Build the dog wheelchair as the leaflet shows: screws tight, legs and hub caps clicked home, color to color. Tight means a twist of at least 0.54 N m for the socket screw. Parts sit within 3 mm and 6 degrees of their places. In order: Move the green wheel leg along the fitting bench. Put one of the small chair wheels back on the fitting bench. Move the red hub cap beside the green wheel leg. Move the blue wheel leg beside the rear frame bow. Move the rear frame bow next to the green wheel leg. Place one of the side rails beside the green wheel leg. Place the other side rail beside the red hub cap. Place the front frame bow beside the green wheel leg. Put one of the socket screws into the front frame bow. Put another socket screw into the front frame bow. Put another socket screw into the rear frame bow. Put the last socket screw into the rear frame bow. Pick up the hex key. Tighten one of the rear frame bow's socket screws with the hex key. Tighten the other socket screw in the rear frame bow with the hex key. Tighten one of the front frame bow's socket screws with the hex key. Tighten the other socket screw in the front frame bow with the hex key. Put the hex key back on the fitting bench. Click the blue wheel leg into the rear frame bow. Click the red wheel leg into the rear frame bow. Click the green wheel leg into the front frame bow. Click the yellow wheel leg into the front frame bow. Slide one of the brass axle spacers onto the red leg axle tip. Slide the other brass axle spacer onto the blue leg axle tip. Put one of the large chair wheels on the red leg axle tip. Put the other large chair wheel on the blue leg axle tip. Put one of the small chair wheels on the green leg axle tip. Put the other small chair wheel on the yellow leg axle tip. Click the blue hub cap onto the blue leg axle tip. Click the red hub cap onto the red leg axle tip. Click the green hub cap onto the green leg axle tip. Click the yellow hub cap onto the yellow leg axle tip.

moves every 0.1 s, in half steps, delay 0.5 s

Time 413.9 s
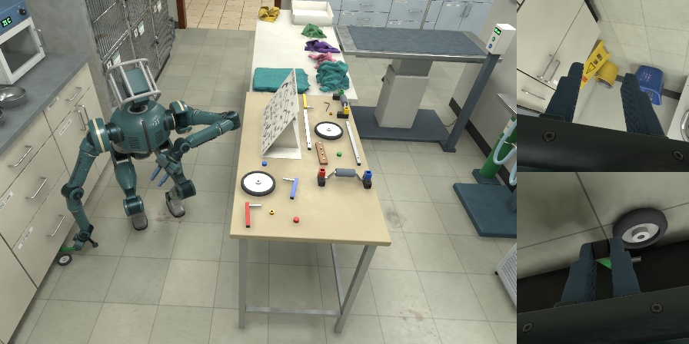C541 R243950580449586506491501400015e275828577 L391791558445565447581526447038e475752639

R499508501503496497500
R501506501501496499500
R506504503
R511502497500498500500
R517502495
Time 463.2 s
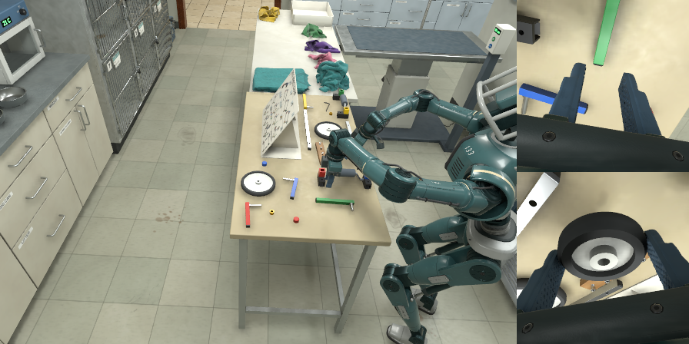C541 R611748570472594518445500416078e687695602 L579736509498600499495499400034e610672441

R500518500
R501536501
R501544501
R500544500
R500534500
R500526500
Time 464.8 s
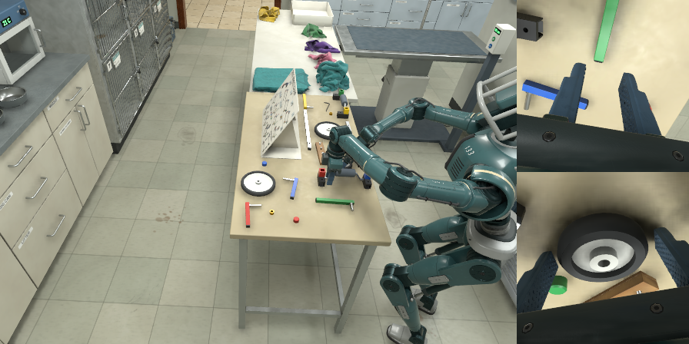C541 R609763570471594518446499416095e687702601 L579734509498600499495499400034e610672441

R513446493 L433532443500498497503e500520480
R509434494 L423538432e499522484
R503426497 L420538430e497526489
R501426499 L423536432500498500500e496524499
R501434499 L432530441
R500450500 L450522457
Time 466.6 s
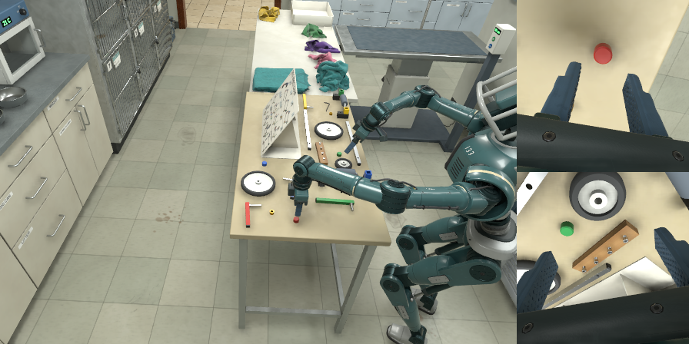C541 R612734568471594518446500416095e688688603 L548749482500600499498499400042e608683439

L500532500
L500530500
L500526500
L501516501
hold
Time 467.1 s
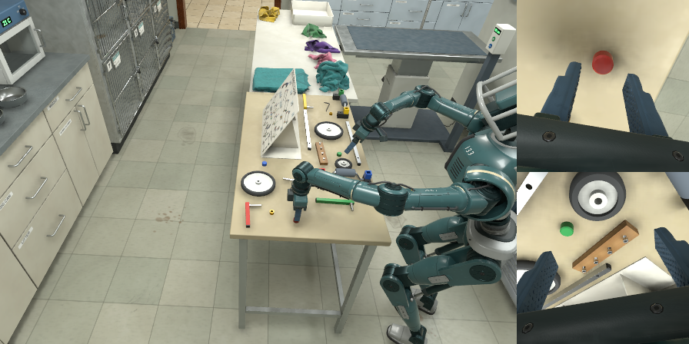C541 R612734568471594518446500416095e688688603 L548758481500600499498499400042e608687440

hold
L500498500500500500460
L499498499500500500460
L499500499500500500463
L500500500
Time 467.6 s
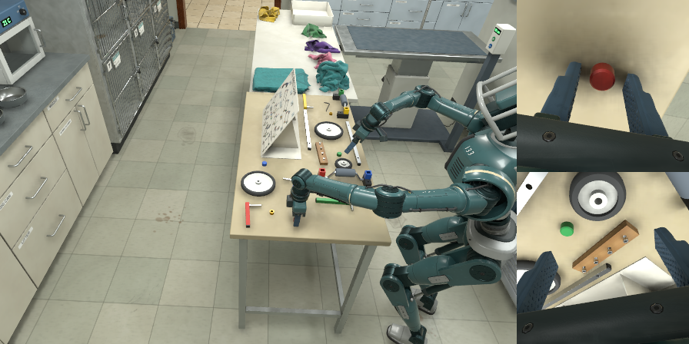C541 R612734568471594518446500416095e688688603 L548764481500600499498499400042e608690440

hold
hold
hold
hold
L500476500
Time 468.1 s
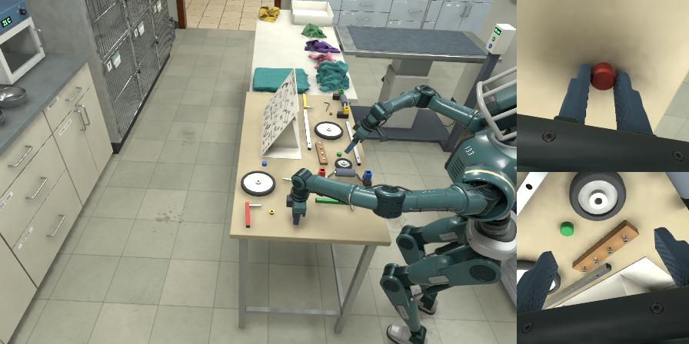C541 R612734568471594518446500416095e688688603 L548764481500600499498499400022e608690440

L507454502
L534452506
L563464511
R500500500 L597474517e518464444
L621480521e521468444
L627484524e520480449
L616486521
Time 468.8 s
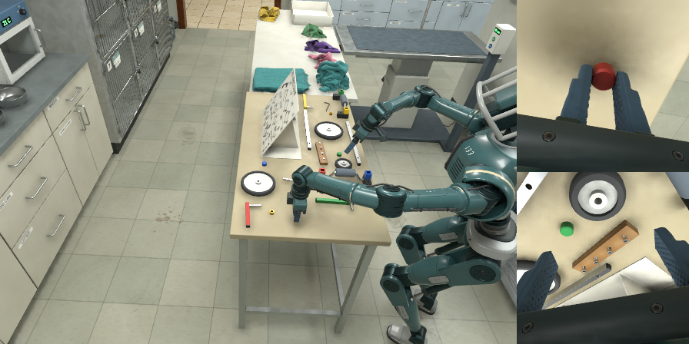C541 R612734568471594518446499416095e688688603 L549757482500600499498499400022e608686437

L589490517
L561494511
L531498506
hold
hold
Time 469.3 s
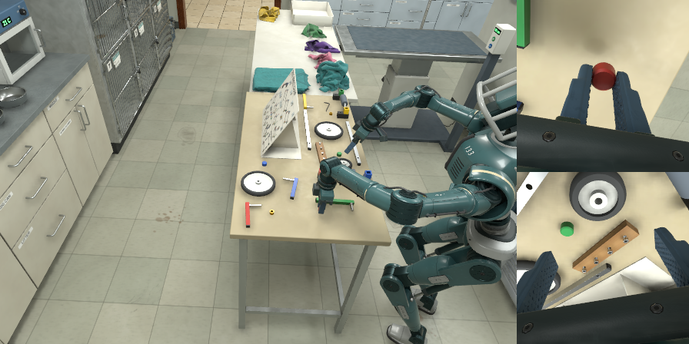C541 R612734568471594518446499416095e688688603 L577751487499600499498499400022e614679423

L500500500
L500502500
L500518500
L499536501
L499546501
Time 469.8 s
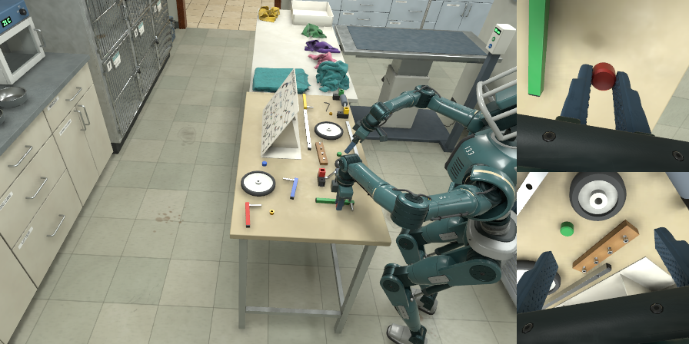C541 R612734568471594518446500416095e688688603 L588750490500600499498499400022e614679421

L499544501
L500536500
L500524500
L500518500
L500518500500500500516
hold
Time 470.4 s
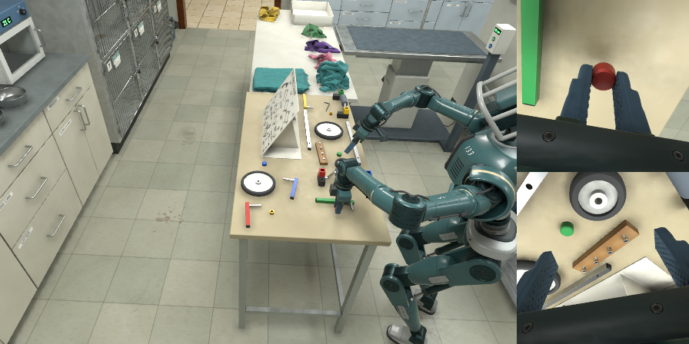C541 R612734568471594518446500416095e688688603 L588758490500600499498499400022e613682423

hold
hold
L500500500
hold
hold
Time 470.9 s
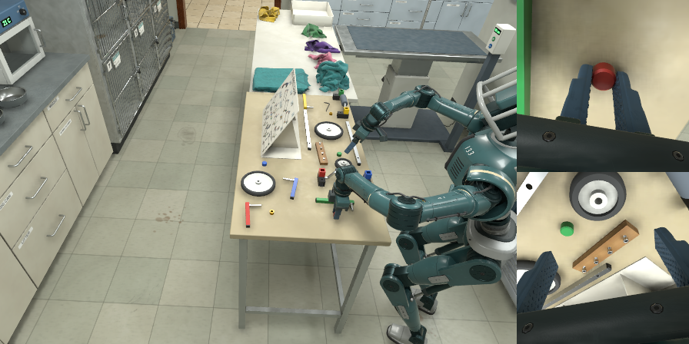C541 R612734568471594518446500416095e688688603 L588764490500600499498499400030e613684424

L500478500
L500456500500498500500
L494450503500490500500e504476499
L486456508500480500500
L471466517500460500500
L459476523500444500500
L453480526500436500500
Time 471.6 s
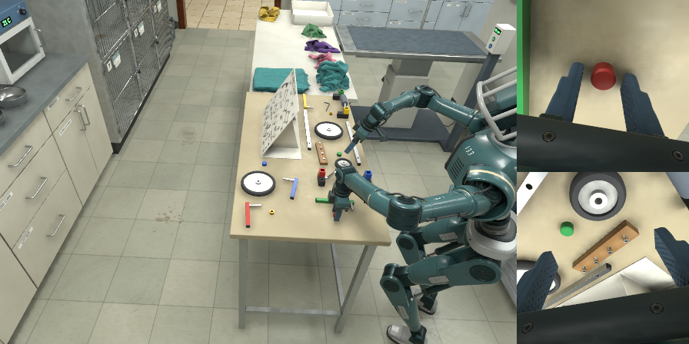C541 R612734568471594518446500416095e688688603 L588761490500600499498499400038e613683423

L453482526500434500500
L453482526500434500500
L453482526500434500500e492488544
L454482528500434500500
L453480526500434503500
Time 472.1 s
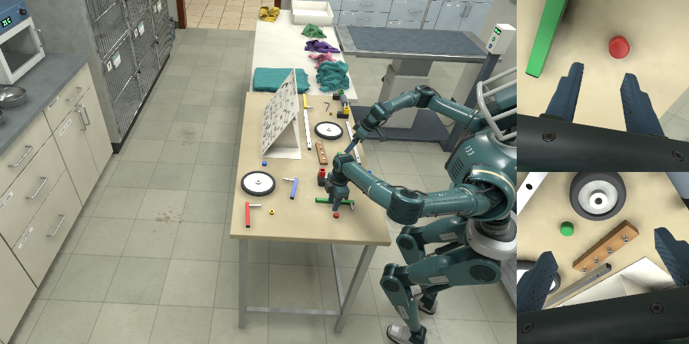C541 R612734568471594518446500416095e688688603 L581751494500600499532500405038e612679429

L456482523499438501500
L462484521500446500500
L470490518501460501500
L481494512501474501500
L491496506500486500500
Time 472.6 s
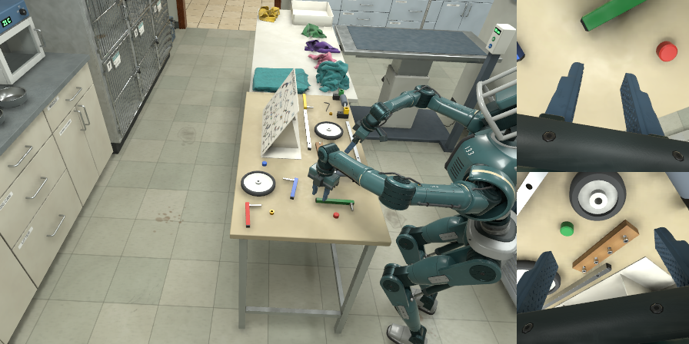C541 R612734568471594518446500416095e688688603 L568746501500600499581499442038e609677441

hold
hold
B501500500
B509497500
B523493500
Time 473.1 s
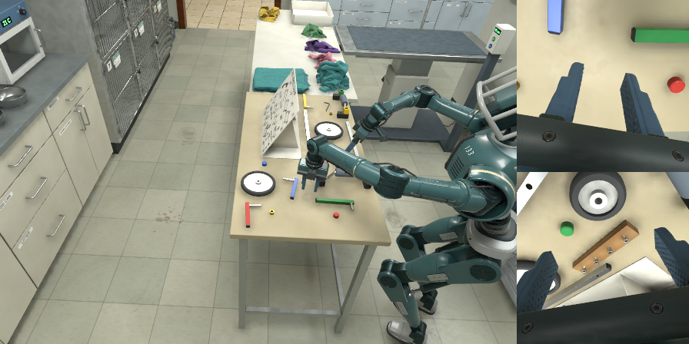C541 R612734568471594518446500416095e688688603 L560743505500600499598500478038e608677449

L497502503 B537489500
B541488500
B534489500
B519494500
hold
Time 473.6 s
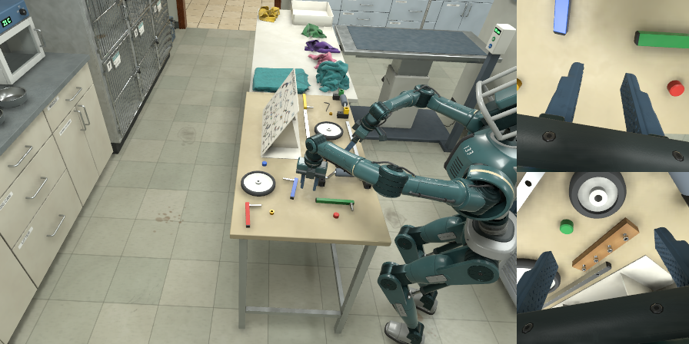C541 R610734570471594518446500416095e685688606 L557742508500600499598500478038e605677453

hold
hold
hold
hold
hold
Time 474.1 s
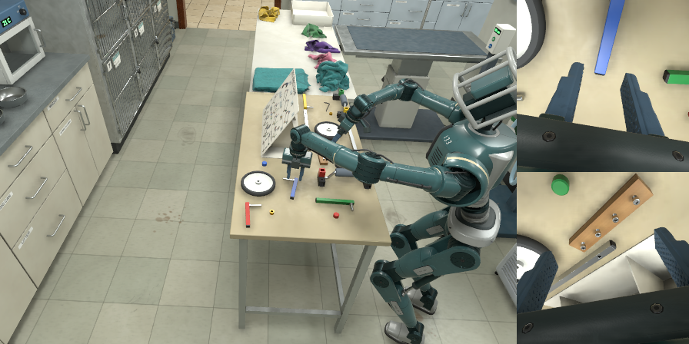C541 R599734582471594518446499416095e675688617 L547743520500600499598500478038e595677464

L500524500
L500550500
L501562499
L503556500
L501550501
L500542500
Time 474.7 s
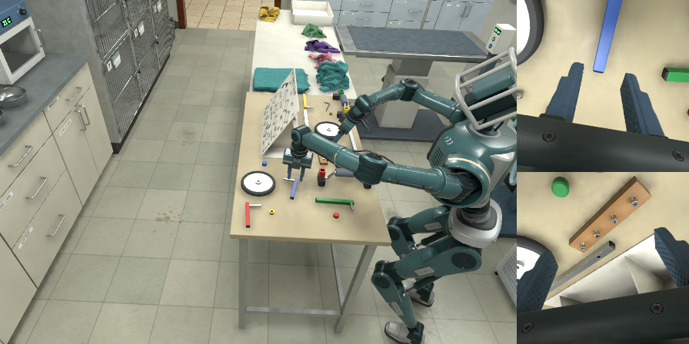C541 R600734582471594518446500416095e675688617 L547743519500600499598500478038e596678463

L499538499
L500534500
L500520500
L500508500
hold
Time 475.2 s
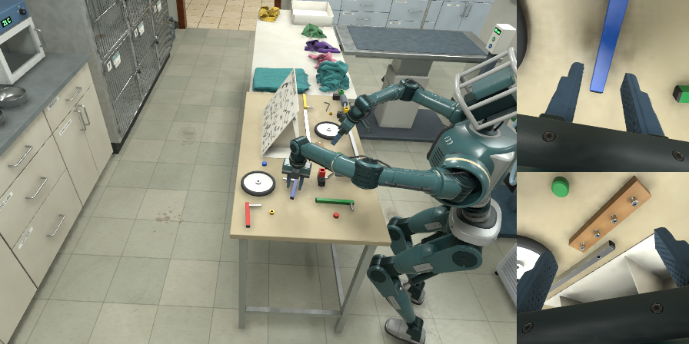C541 R600734582471594518446500416095e675688617 L548759519500600499598500478038e594685465

L500500500500500500462
hold
hold
hold
hold
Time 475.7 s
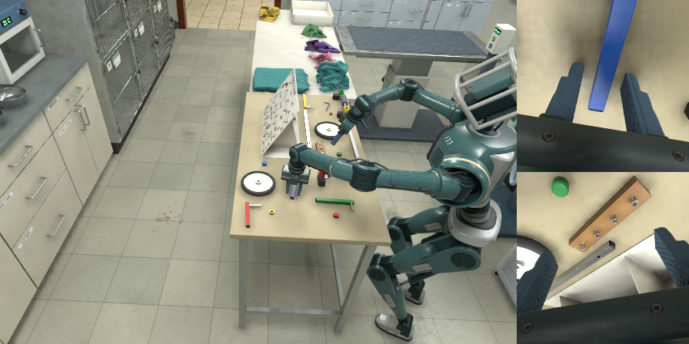C541 R600734582471594518446500416095e675688617 L547764519500600499598500478038e594687465

hold
hold
hold
L501474501
L503452506500504500500
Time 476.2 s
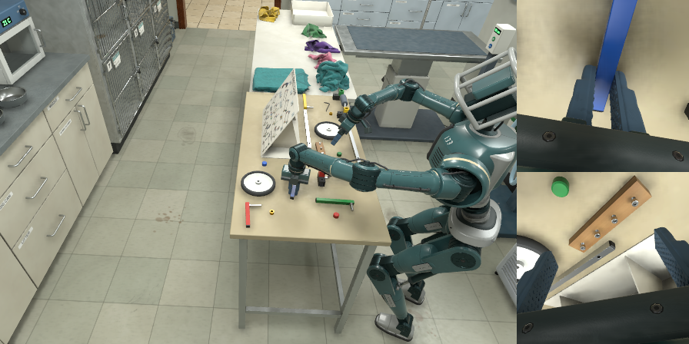C541 R600734582471594518446500416095e675688617 L547764519500600499598500478015e594687465

L510450521500518500500
L516464543500536500500
L525474565500554500500
L531480578500566500500
L534484581500568500500e506494561
L530486574500562500500e508496560
L523488558500548500500e508500545
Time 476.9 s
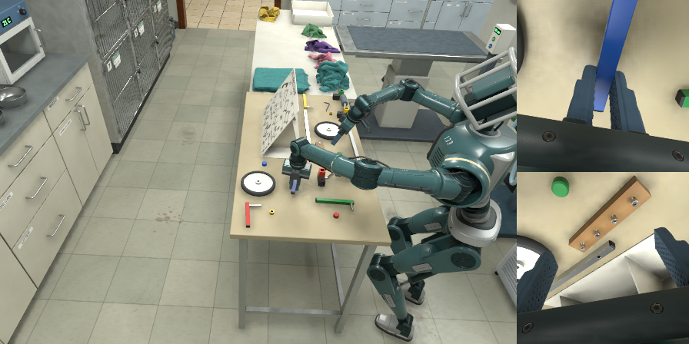C541 R600734582471594518446500416095e675688617 L549755522500600499595500469015e595683467

L515492538500534500500e507500530
L508496520503518500500
hold
L500500500500500500500
hold
